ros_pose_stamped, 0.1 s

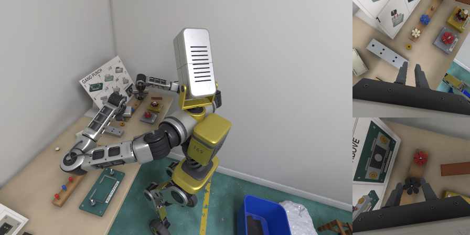R 588 -185 36, 31 -24 -92, -59 -81 0, 47. L 395 124 129, 30 -30 -91, -71 -70 -1, 20. Base. Camera -209 536 787, 40 -64 -65, -78 -61 13
right_pose: {position: {x: 0.5876, y: -0.1850, z: 0.0363}, orientation: {x: 0.931, y: -0.305, z: 0.190, w: 0.065}}
right_gripper: {position: 0.0472}
left_pose: {position: {x: 0.3950, y: 0.1238, z: 0.1286}, orientation: {x: 0.901, y: -0.376, z: 0.202, w: 0.081}}
left_gripper: {position: 0.0200}
base: {forward: 0.0000, left: 0.0000, turn_left: 0.000}

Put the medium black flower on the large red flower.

right_pose: {position: {x: 0.5868, y: -0.1846, z: 0.0537}, orientation: {x: 0.932, y: -0.301, z: 0.190, w: 0.064}}
right_gripper: {position: 0.0413}
base: {forward: -0.0002, left: 0.0001, turn_left: 0.000}
